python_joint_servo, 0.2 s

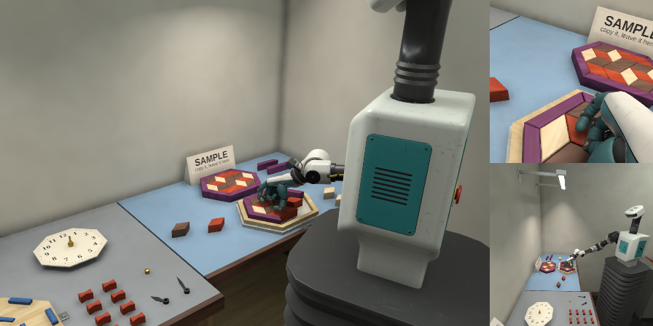R joints -17 50 106 44 -39 42, 418 -398 45, 16 40 -90, 94 -33 2, 28, tips 16 17 107, 16 77 107, 6 43 74, -10 40 63, -21 39 58. Torso joints 446. Base. Camera -103 721 730, 44 -81 -39, -87 -49 2
arm.servo_j([-0.302, 0.866, 1.858, 0.766, -0.680, 0.734])
arm.gripper.move(0.028)
arm.move_thumb(0.016, 0.017, 0.107)
arm.move_index(0.016, 0.077, 0.107)
arm.move_middle(0.006, 0.043, 0.074)
arm.move_ring(-0.010, 0.040, 0.063)
arm.move_little(-0.021, 0.039, 0.058)
torso.move(0.446)
base.move(0.000, 0.000, 0.000)

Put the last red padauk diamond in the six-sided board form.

arm.servo_j([-0.127, 0.718, 1.858, 0.739, -0.926, 0.494])
arm.gripper.move(0.029)
arm.move_ring(-0.010, 0.040, 0.065)
arm.move_little(-0.021, 0.039, 0.060)
